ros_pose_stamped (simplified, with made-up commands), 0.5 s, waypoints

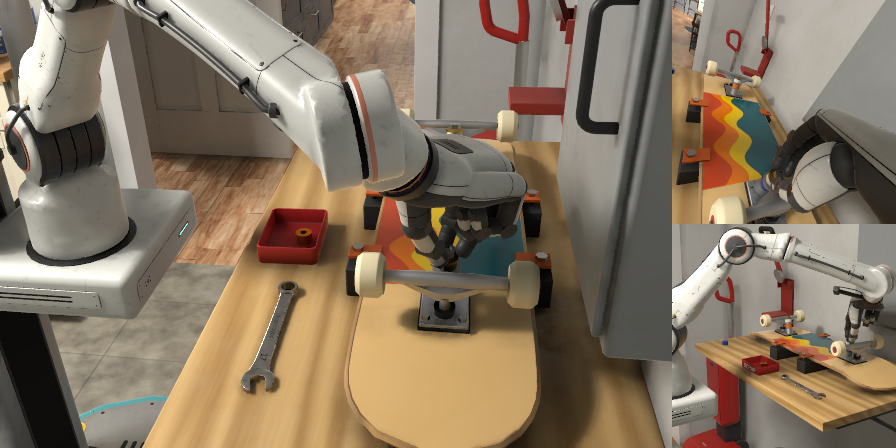R 642 -199 140, 3 27 -96, 63 75 23, 8, tips 20 52 176, 34 80 177, 9 82 178, -14 58 87, -30 57 78. Base. Camera 647 -902 573, -16 85 -50, 99 16 -4
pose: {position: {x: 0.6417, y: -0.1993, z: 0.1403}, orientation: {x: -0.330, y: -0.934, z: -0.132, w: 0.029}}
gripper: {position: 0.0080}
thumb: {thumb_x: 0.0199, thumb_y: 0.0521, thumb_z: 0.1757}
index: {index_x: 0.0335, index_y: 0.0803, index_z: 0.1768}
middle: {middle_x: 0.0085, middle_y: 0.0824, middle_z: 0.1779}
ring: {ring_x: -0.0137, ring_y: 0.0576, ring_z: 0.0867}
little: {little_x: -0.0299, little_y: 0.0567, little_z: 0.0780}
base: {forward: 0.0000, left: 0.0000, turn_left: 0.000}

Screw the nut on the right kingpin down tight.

pose: {position: {x: 0.6408, y: -0.1975, z: 0.1401}, orientation: {x: -0.665, y: -0.738, z: -0.104, w: 0.050}}
gripper: {position: 0.0000}
thumb: {thumb_x: 0.0245, thumb_y: 0.0781, thumb_z: 0.1659}
index: {index_x: 0.0314, index_y: 0.0713, index_z: 0.1733}
middle: {middle_x: 0.0079, middle_y: 0.0691, middle_z: 0.1712}
ring: {ring_x: -0.0148, ring_y: 0.0593, ring_z: 0.0797}
little: {little_x: -0.0303, little_y: 0.0586, little_z: 0.0726}
